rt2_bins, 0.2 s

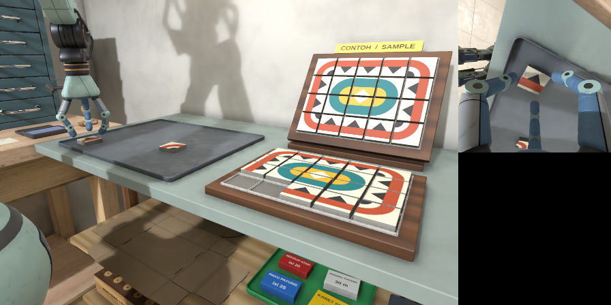R 355 295 43, 1 0 -100, 100 -8 1, 64, tips 0 -40 146, 35 20 146, -35 20 146. Base. Camera -68 -480 229, 78 54 -31, 56 -83 -1

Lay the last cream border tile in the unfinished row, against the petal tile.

0 127 128 119 128 128 128 139 128 128 128 128 128 128 128 128 128 128 128 128
